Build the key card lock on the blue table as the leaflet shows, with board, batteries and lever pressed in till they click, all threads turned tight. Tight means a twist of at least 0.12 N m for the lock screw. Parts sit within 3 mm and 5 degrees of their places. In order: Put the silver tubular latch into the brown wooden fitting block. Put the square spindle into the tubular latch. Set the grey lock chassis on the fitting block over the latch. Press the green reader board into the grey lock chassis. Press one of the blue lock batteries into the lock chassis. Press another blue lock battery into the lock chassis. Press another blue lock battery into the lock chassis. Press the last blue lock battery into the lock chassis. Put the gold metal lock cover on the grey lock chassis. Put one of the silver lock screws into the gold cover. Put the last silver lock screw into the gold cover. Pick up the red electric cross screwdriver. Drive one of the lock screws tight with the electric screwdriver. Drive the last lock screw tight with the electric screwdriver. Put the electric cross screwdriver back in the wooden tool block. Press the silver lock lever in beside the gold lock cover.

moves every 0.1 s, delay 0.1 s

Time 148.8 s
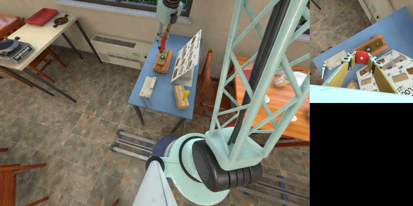C565 R519628435488598516580500560041e544466335

R500509499
R500506500
R500505500
R500507500
R500508499
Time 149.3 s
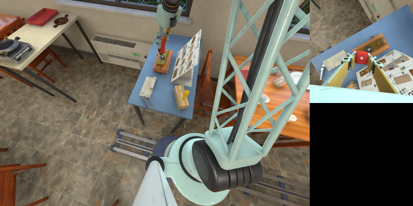C565 R519632435487598517580500560041e544467338

R500509499
hold
R500510500
hold
hold
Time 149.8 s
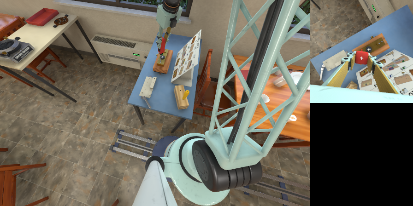C565 R518633435487598517580500560041e544467338

hold
hold
hold
hold
hold
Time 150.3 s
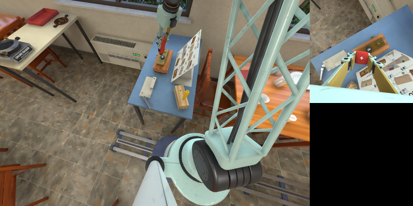C565 R518633435487598517580500560041e544468338

hold
hold
hold
hold
hold
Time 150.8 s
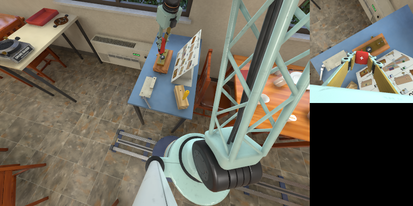C565 R518633435487598517580500560041e544468338

hold
hold
hold
hold
hold
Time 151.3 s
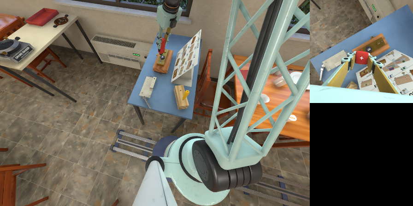C565 R518633435487598517580500560041e544468338

hold
hold
hold
hold
R500506499500501500500
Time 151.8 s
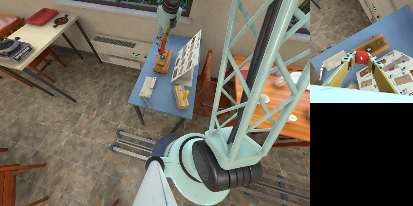C565 R518633435487598517579500561041e544468338

hold
hold
hold
hold
hold
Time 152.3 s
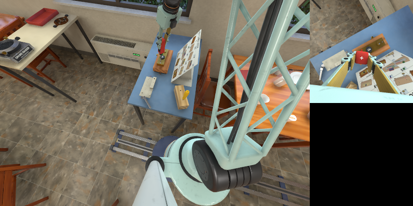C565 R518633435487598517579500561041e544468338

hold
R501497500
R501489501
R502482506
R504477513
R508474528
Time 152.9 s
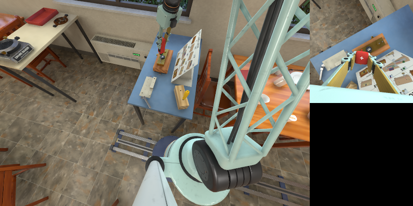C565 R519633435487598516579501561041e544468338

R511487538
R513496548
R514494550
R514492551
R514494550
